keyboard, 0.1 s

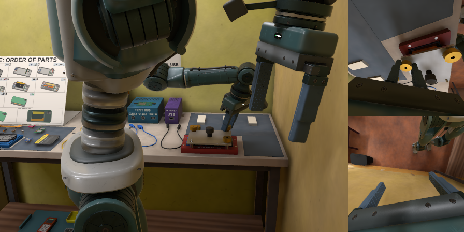R 136 162 456, -17 98 -2, -21 -2 98, 110. L 175 442 1146, -26 94 22, -66 0 -75, 27. Base. Camera 500, -1 33 94, 100 3 0

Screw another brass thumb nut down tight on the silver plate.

L> e12 x3
